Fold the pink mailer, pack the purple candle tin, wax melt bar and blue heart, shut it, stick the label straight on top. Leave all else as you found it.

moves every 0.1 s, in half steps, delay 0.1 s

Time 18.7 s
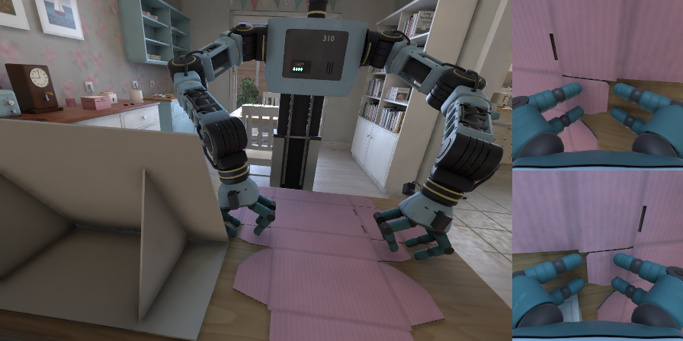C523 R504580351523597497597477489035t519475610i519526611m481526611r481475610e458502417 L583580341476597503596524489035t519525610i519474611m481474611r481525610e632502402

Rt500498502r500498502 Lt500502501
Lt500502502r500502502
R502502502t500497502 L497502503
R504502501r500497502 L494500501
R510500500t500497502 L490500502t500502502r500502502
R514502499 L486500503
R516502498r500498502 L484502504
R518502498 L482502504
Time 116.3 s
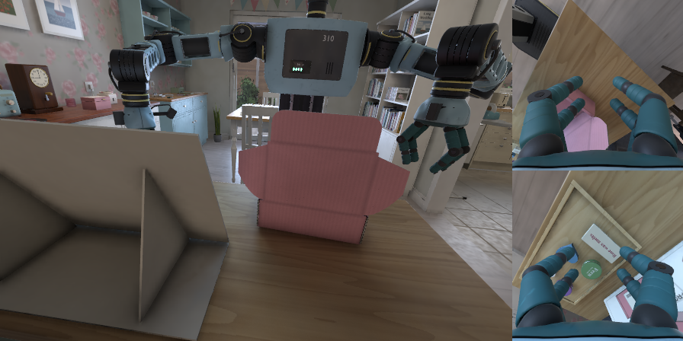C523 R427553389501600500552500414063t519460631i519539632m481539631r481461631e425481464 L598537362500600500553500415041t519529631i519471631m481471631r481529631e655493412

R316508513498534502500 Li500499500
R325508513498532502500
R349508512500528502500
R380508513501524504500
R424504509
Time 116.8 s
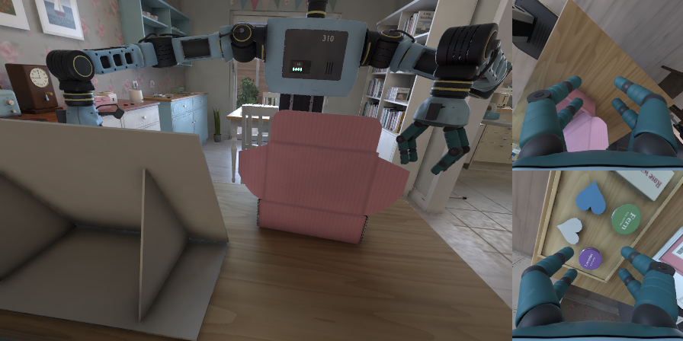C523 R394554391502600500533499406064t519460631i519540631m481540631r481460631e426486460 L598537362500600500553500415043t519530631i519470631m481470631r481530631e655493412

R462502506501508504500
hold
hold
hold
hold
hold
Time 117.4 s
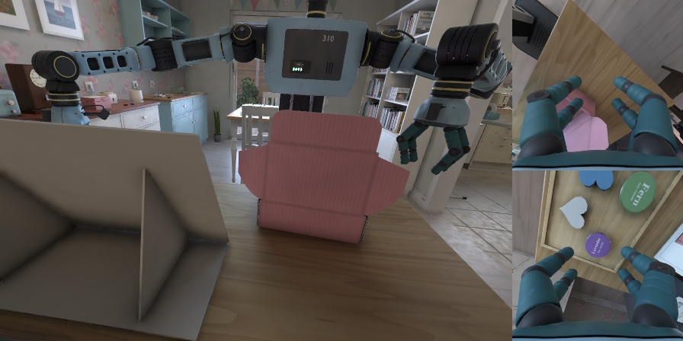C523 R389555391500600500530500405064t519460631i519540631m481540631r481460631e426488457 L598537362500600500553500415043t519530631i519470631m481470631r481530631e655493412

hold
R504498501
R506496501 L504500501
hold
hold
R505498503
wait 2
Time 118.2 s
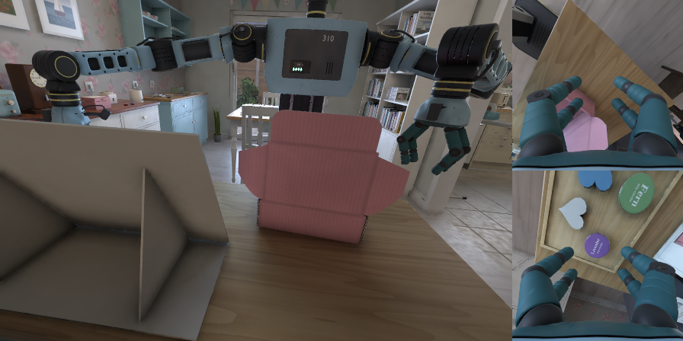C523 R390555391500600500530500405064t519460631i519540631m481540631r481460631e426488458 L598537362500600500553500415043t519530631i519470631m481470631r481530631e655493412

hold
R500524502
R500550502
R501574504
R501584504
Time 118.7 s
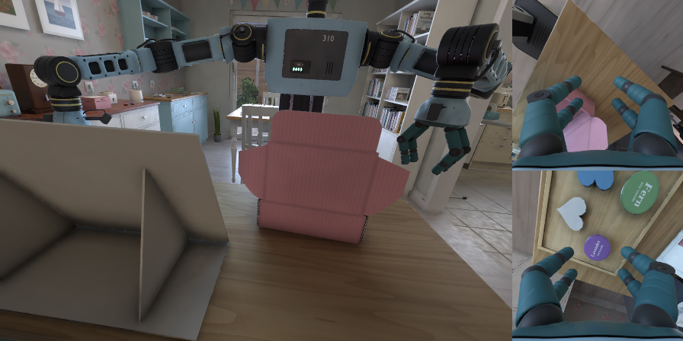C523 R390561391500600500530500405064t519460631i519540631m481540631r481460631e427490456 L598537362500600500553500415043t519530631i519470631m481470631r481530631e655493412

R501578504
R501566504
R502542502
R502522502
hold
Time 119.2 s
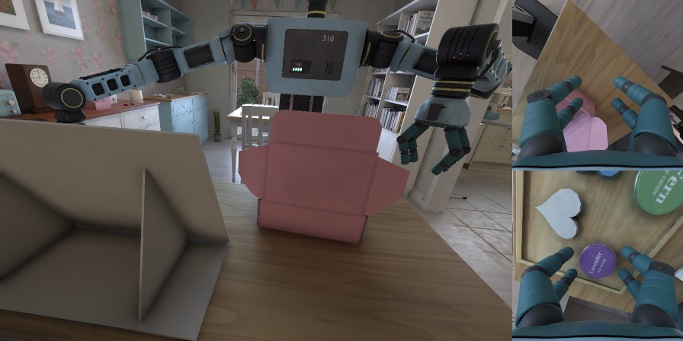C523 R389572391500600500530500405064t519460631i519540631m481540631r481460631e429495453 L598537362500600500553500415043t519530631i519470631m481470631r481530631e655493412

hold
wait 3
Rt500506500i500494500m500494500r500506500
Rt500512500i500488500m500488500r500512500
Rt500512500i500488500m500488500r500512500
Rt500512500i500488500m500488500r500512500
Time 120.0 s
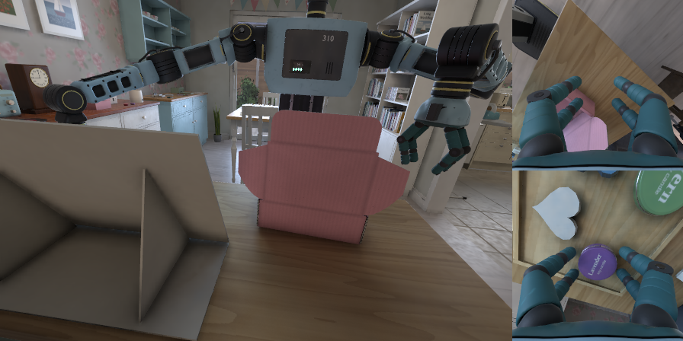C523 R389573391500600500530500405054t519466631i519535631m481535631r481465631e430496453 L598537362500600500553500415043t519530631i519470631m481470631r481530631e655493412

Rt500506500i500494500m500495500r500506500
Rt500509497i500484495m500483495r500517495
Rt500519492i500468486m500466486r500533486
Rt500523491i500463483m500461482r500537483
Ri500465484m500463483
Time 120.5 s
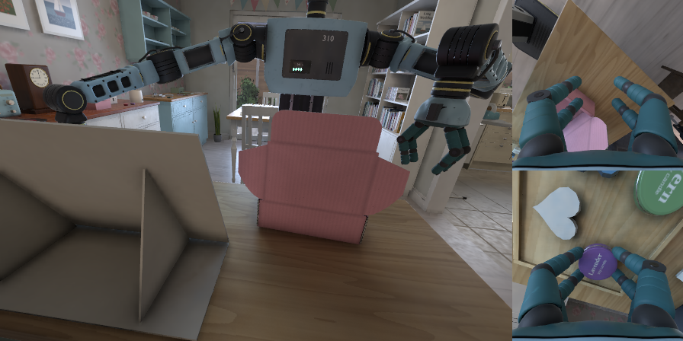C523 R389573391500600500530500405035t519475630i519526631m481527631r481473631e430496453 L598537362500600500553500415043t519530631i519470631m481470631r481530631e655493412

Rt499521492
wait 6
R503492503
R503464503
R507430503
R529394500500502500500
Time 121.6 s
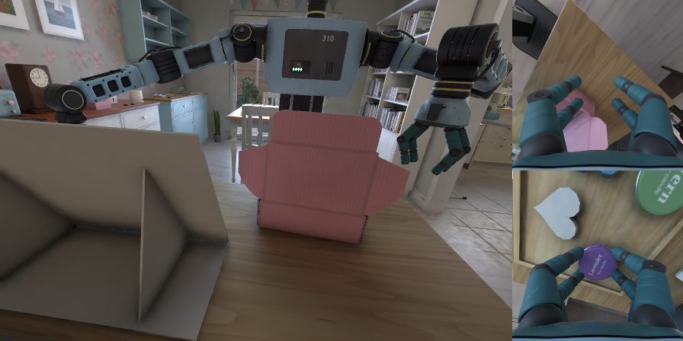C523 R389571391500600500530500405035t519475630i519526631m481527631r481473631e429494455 L598537362500600500553500415043t519530631i519470631m481470631r481530631e655493412

R557378497500506500500t499522491i500463482m500462481r500538481
R604400497500510500500t499525490i500460479m500458478r500541478
R645434496500514498500
R673466494500516498500
R687482495500516498500
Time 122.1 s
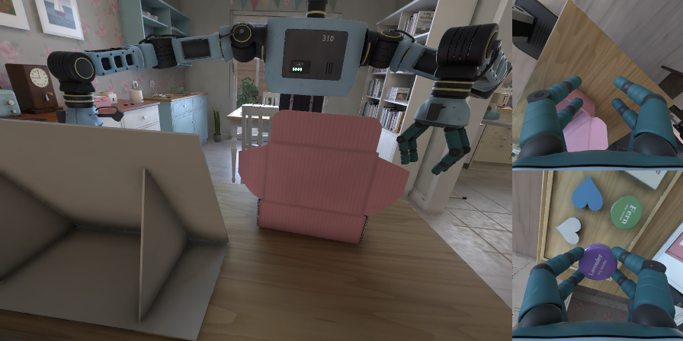C523 R401554390499600500526500403035t519475630i519526631m481527631r481474631e425484462 L598537362500600500553500415043t519530631i519470631m481470631r481530631e655493412

R691490494502516498500
R693492493501516496500
R693492493499518496500
R691490492499518496500e514554460
R691490492500518498500
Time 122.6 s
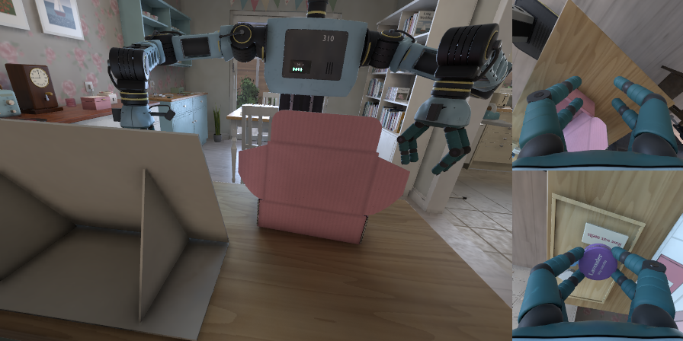C523 R439552388499600500514500401035t519475630i519526631m481527631r481474631e425485462 L598537362500600500553500415043t519530631i519470631m481470631r481530631e655493412

R690490490500518498500
R690490490500518498500
R690490488500518498500
R689490484498516498500
R688492478498516498500
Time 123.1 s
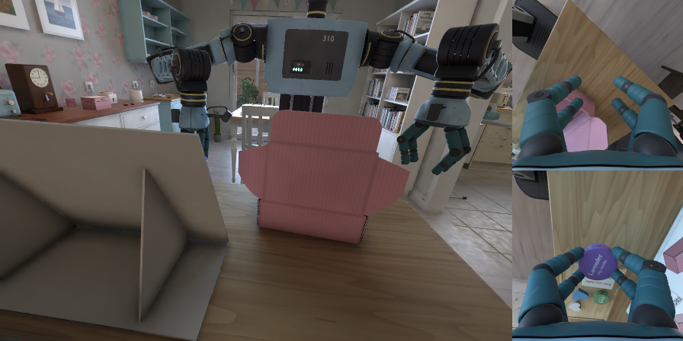C523 R472550387500600501503501400035t519475630i519526631m481527631r481474631e431498451 L598537362500600500553500415043t519530631i519470631m481470631r481530631e655493412

R686496470498516500500e605566384
R684498462500516500500e612538378
R682500455500516500500e615510376
R681500447500516498500e625500384
R680502443498516498500e639498397
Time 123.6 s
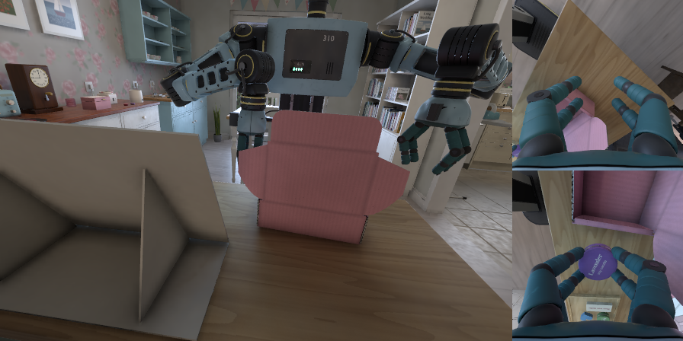C523 R510550380499600501491501400035t519475630i519526631m481527631r481474631e455509425 L598537362500600500553500415043t519530631i519470631m481470631r481530631e655493412

R677502441498514498500e650496413 L501498504
R674504444498514498500
R664504447498514498500
R642502456498512498500
R613502464496510499500
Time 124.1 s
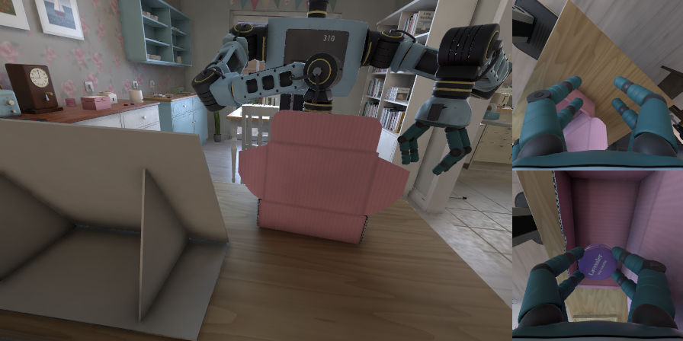C523 R543551368499600502481501402035t519475630i519526631m481527631r481474631e484508410 L598537362500600500553500415043t519530631i519470631m481470631r481530631e655492413

R573500477
hold
hold
hold
hold
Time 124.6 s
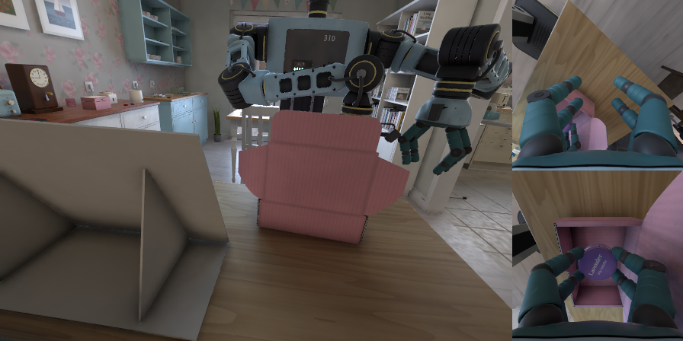C523 R556551365499600500478500402035t519475630i519526631m481527631r481474631e494506409 L599537362500600500553500415043t519530631i519470631m481470631r481530631e655492413

R498500502500500498500
hold
hold
R497500503
R495500503
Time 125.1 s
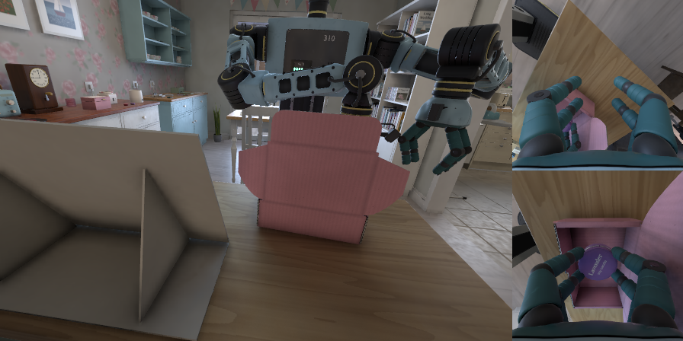C523 R556551364500600500478500402035t519475630i519526631m481527631r481474631e493506409 L599537362500600500553500415043t519530631i519470631m481470631r481530631e655492413

Rt499524491m501458477r501541478
hold
hold
R496534501
R496570501
R496604501
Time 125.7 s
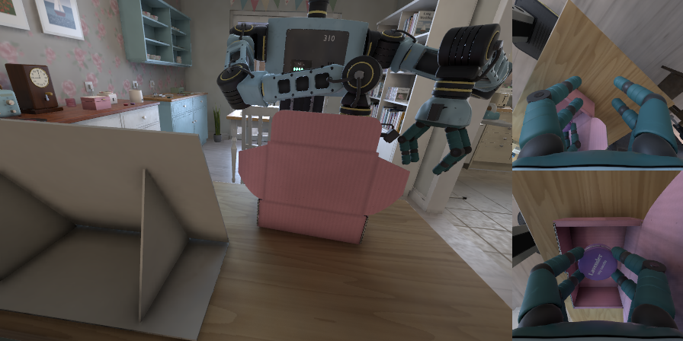C523 R555553364500600500478500402035t519475630i519526631m481527631r481474631e493507410 L599537362500600500553500415043t519530631i519470631m481470631r481530631e655492413

R498614502
R498602502
R499580504
R497548505
hold
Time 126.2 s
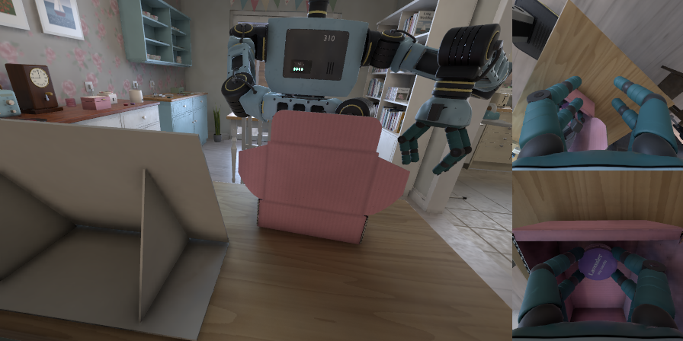C523 R555572364500600500478500402035t519475630i519526631m481527631r481474631e496513413 L599537362500600500553500415043t519530631i519470631m481470631r481530631e655492413

R498508502
hold
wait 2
Rt499518494i501468486m501466485r501532486
Rt500506499i500488497m500488497r500512497
Rt500499500i500501500m500501500r500499500
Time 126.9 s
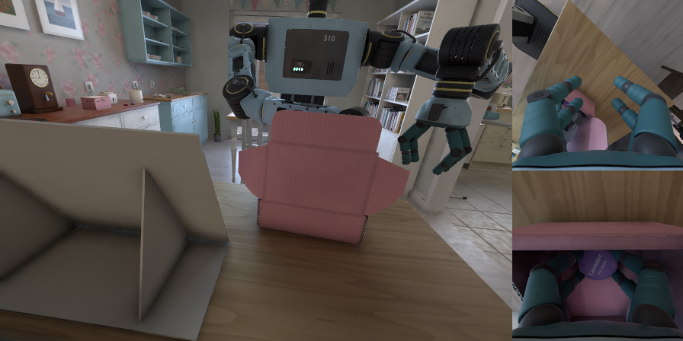C523 R555574364500600500478500402037t519474630i519527631m481528631r481472631e496513413 L599537362500600500553500415043t519530631i519470631m481470631r481530631e655492413

Rt500497500i500503500m500503500r500497500
Rt500496500i500505500m500505500r500496500
Rt500490501i500510500m500509500r500491500
Rt499490501r500491500
Rt499494501i500506500m500505500r500495500
Ri500502500m500501500
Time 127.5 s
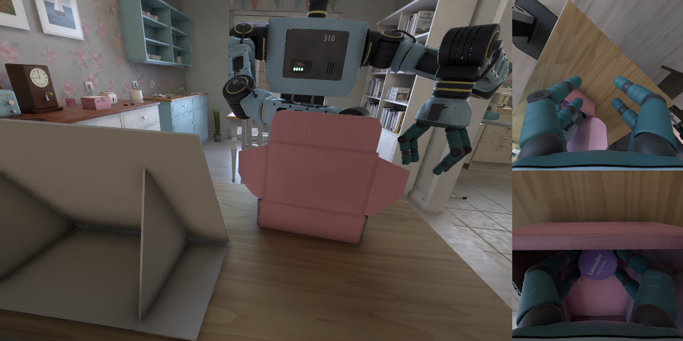C523 R555574364500600500478500402055t519464631i519535631m481536631r481464631e496513413 L599537362500600500553500415043t519530631i519470631m481470631r481530631e655492413

hold
R498494502
R498466502e493486489
R495430503e484476483
R483390508500496500500
R462368515500490500500
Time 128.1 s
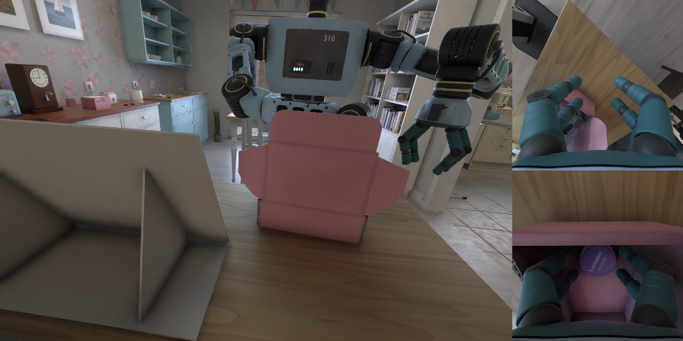C523 R555569364500600500478500402059t518463631i519537631m481537631r481463631e493511412 L599537362500600500553500415043t519530631i519470631m481470631r481530631e655492413

R420384528500478500500
R378416542502468500500
R344450554502458502500
R327474562502454502500
R322484565502450502500e339484569
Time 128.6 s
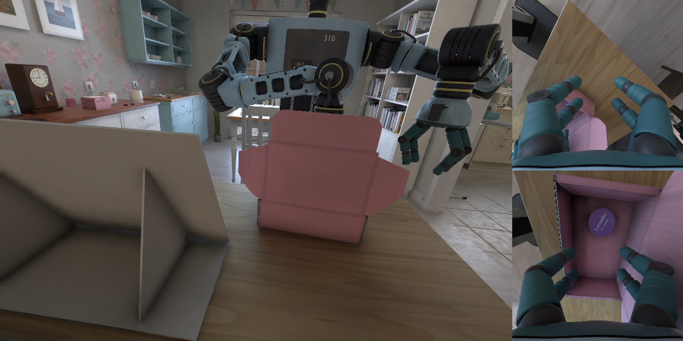C523 R541552369501600499492499400059t518463631i519537631m481537631r481463631e477509413 L599537362500600500553500415043t519530631i519470631m481470631r481530631e655492413

R320490565503450503500
R319492561503446503500
R318496557503444503500
R317500545502436502500
R315504536502428502500
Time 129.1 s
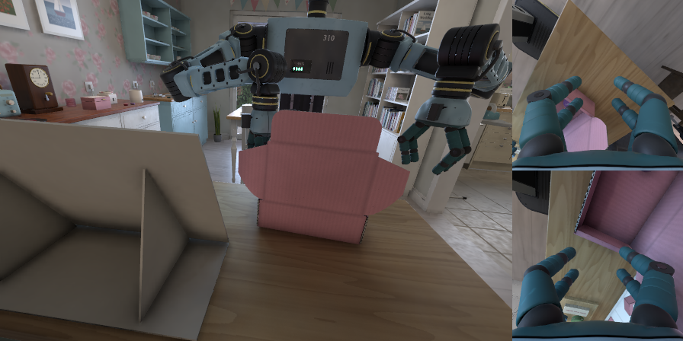C523 R507550380501600499525499403059t518463631i519537631m481537631r481463631e447505428 L598537362500600500553500415043t519530631i519470631m481470631r481530631e655492413

R314508521502418502500
R313514509502412502500
R313516499500406502500
R314518495500404502500
R318518492500404502500
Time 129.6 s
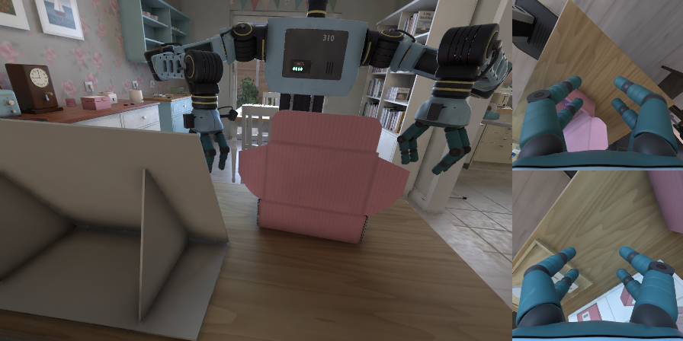C523 R469552384501600500575499433059t518463631i519537631m481537631r481463631e429490451 L598537362500600500553500415043t519530631i519470631m481470631r481530631e655492413

R326518492500408502500
R351516495498420502500
R380512496498436502500
R424506499498458502500
R459502501
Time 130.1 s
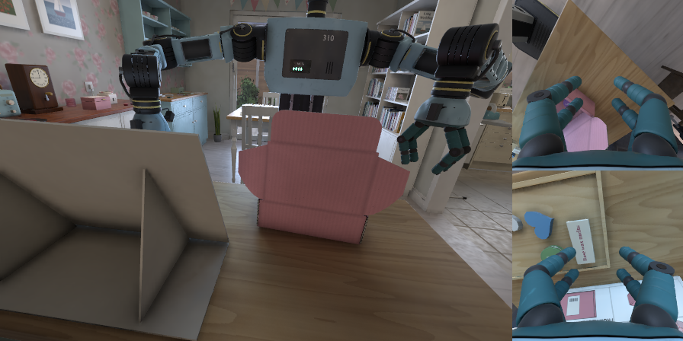C523 R441555382501600500598499478059t518463631i519537631m481537631r481463631e426486456 L598537362500600500553500415043t519530631i519470631m481470631r481530631e655492413

hold
hold
hold
hold
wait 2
R504498501
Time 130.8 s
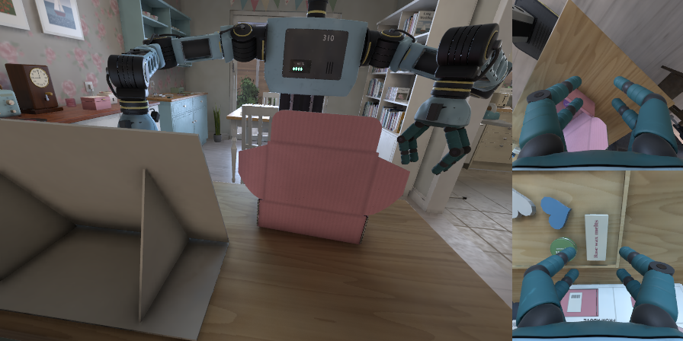C523 R435556382500600500599500488059t518463631i519537631m481537631r481463631e426485457 L598537362500600500553500415043t519530631i519470631m481470631r481530631e655492413

hold
R504498499
hold
R502498502
hold
hold
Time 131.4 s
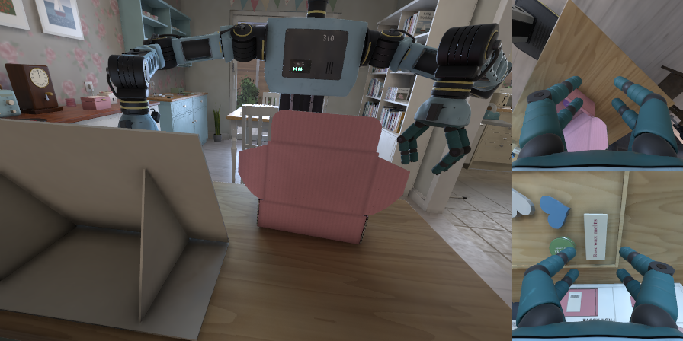C523 R436556382500600500599500488059t518463631i519537631m481537631r481463631e426486457 L598537362500600500553500415043t519530631i519470631m481470631r481530631e655492413

R504522520
R506546538500502500500
R508572552500504500500
R506582554
R505580542
R504568526500502500500
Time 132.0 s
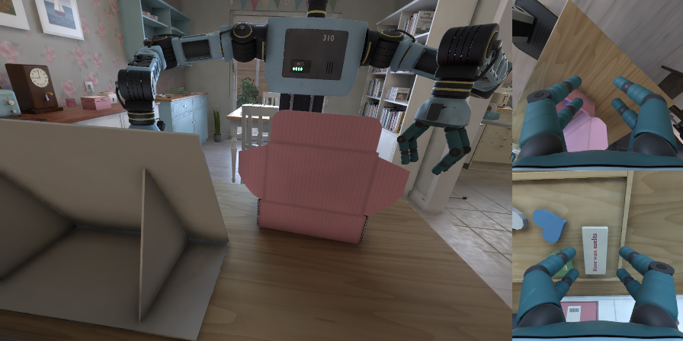C523 R437566388500600500599500486059t518463631i519537631m481537631r481463631e426485460 L598537362500600500553500415043t519530631i519470631m481470631r481530631e655492413

R503546512
hold
hold
hold
hold
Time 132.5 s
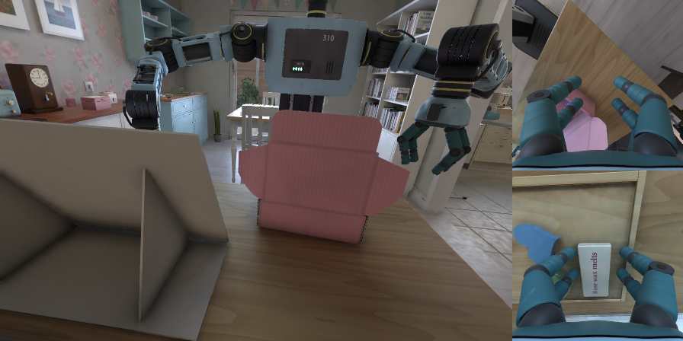C523 R437574390500600500599500485059t518463631i519537631m481537631r481463631e426487460 L598537362500600500553500415043t519530631i519470631m481470631r481530631e655492413

hold
Rt500512500i500488500m500488500r500512500
hold
Rt500512500i500488500m500488500r500512500
Rt500505498i500491498m500492498r500509498
Rt500516494i500474491m500475491r500525491
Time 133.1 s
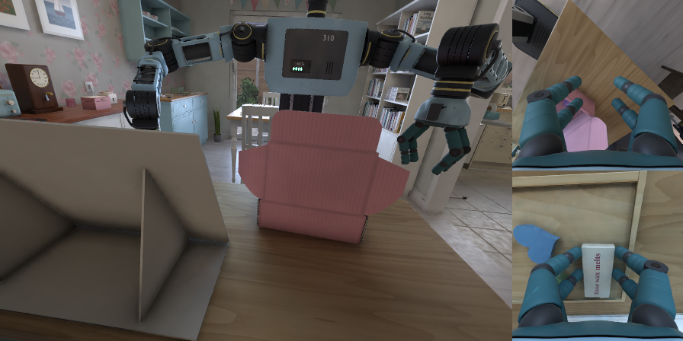C523 R437574390500600500599500485042t518472632i519530631m481529632r481471632e426487460 L598537362500600500553500415043t519530631i519470631m481470631r481530631e655492413

Rt500526489i500460481m500461481r500539481
Rt500528488i500457478m500458478r500542478
hold
Rr500541479
Rm500458478
R502482502
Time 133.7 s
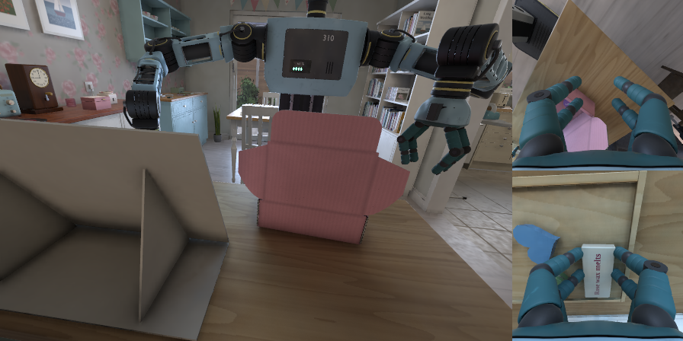C523 R437574390500600500599500485038t518474630i519528631m481527631r481473631e426487460 L598537362500600500553500415043t519530631i519470631m481470631r481530631e655492413

R502452502
R511414502
R529382500
R563382496500502500500
R607408492
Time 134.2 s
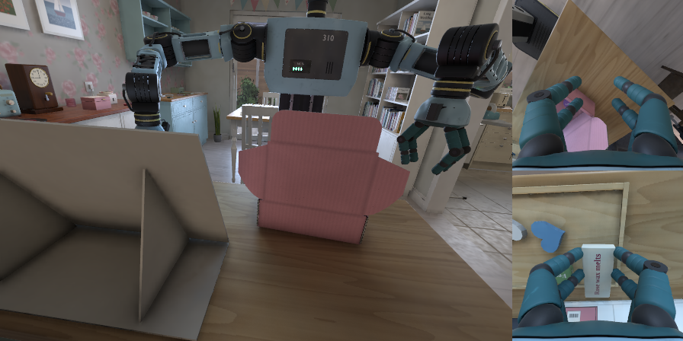C523 R440559390500600500599500485038t518474630i519528631m481527631r481473631e425482462 L598537362500600500553500415043t519530631i519470631m481470631r481530631e655492413

R643440488500504500500
R667464487e518546436
R675478485500504500500e529556418
R679484486500504498500
R679486484500504498500
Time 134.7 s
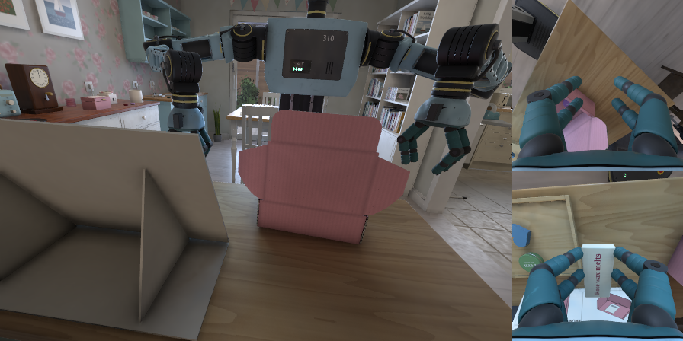C523 R466551388499600500599501483038t518474630i519528631m481527631r481473631e427487455 L598537362500600500553500415043t519530631i519470631m481470631r481530631e655492413

R680488480500504498500
R679492476500504498500
R678496470500504500500
R677498466
R676502462
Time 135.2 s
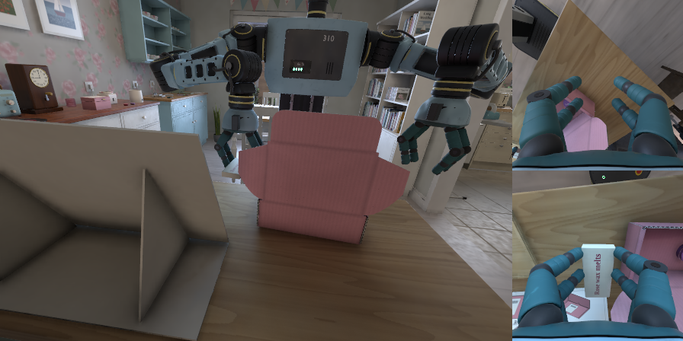C523 R503550382499600501598501480038t518474630i519528631m481527631r481473631e444502430 L598537362500600500553500415043t519530631i519470631m481470631r481530631e655493413

R672502461498502498500
R665504461498504498500
R650504464
R627504471t501526490
R590502480
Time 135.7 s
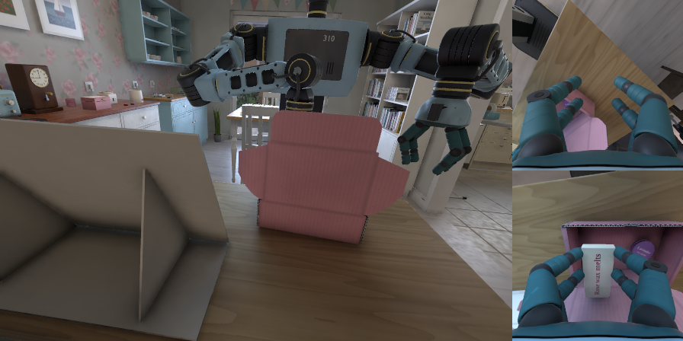C523 R534551375499600501598501478038t518474630i519528631m481527631r481473631e469507414 L598537362500600500553500415043t519530631i519470631m481470631r481530631e655493413

R553500488
R521500495
hold
hold
hold
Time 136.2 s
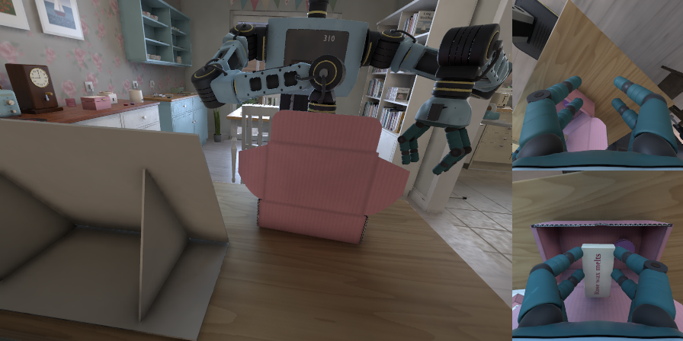C523 R541551373500600500598500478038t519474630i519528631m481527631r481473631e475507412 L598537362500600500553500415043t519530631i519470631m481470631r481530631e655493413

hold
hold
hold
R495500503
hold
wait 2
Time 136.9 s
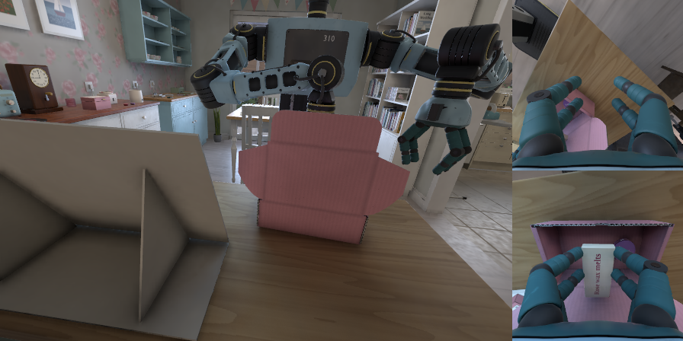C523 R540551373500600500598500478038t519474630i519528631m481527631r481473631e475507412 L598537362500600500553500415043t519530631i519470631m481470631r481530631e655493413

R498498502
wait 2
R498522502
R498550502
R498582502
R498598502
R498598502
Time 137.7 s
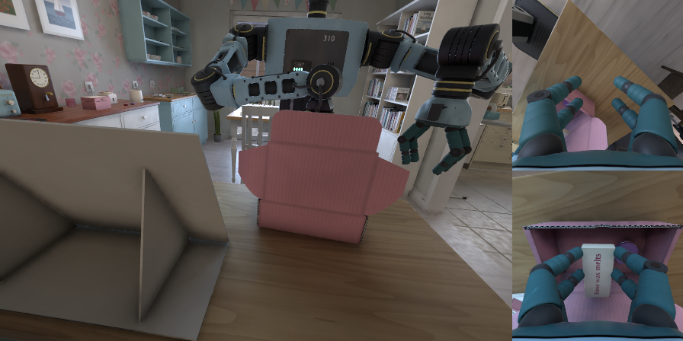C523 R540559373500600500598500478038t519474630i519528631m481527631r481473631e475510414 L598537362500600500553500415043t519530631i519470631m481470631r481530631e655493413

R498586502
R498568502
R498550502i500457477m500458477
R499532504
hold
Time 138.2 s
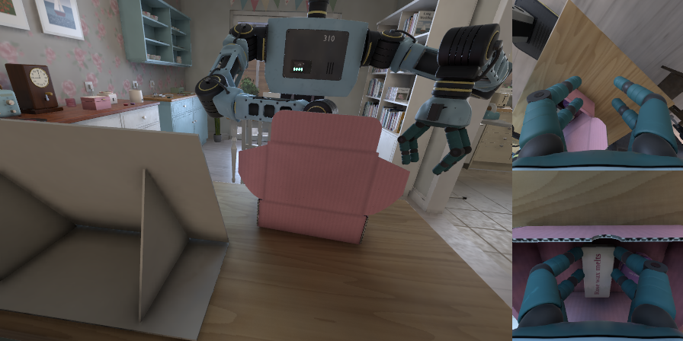C523 R540574373500600500598500478038t519474630i519528631m481527631r481473631e477514416 L598537362500600500553500415043t519530631i519470631m481470631r481530631e655493413

hold
hold
hold
Rt500520494i501466485m501467485r501533486
Rt500507499i500487497m500488497r500512497
Rt500499500i500501500m500501500r500499500
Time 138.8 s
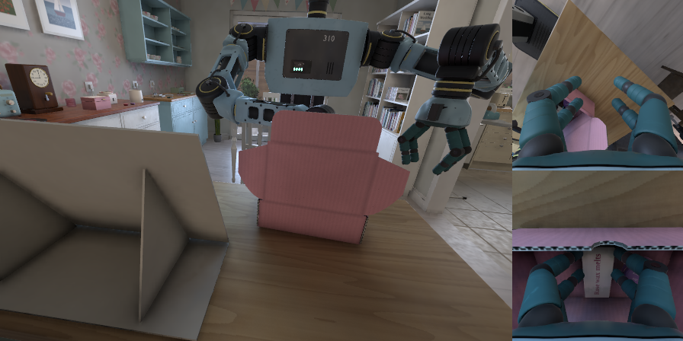C523 R540575373500600500598500478039t519474630i519528631m481527631r481473631e477514417 L598537362500600500553500415043t519530631i519470631m481470631r481530631e655493413

Rt500497500i500503500m500503500r500497500
Rt500496500i500505500m500505500r500496500
Rt500497500
Ri500502500
hold
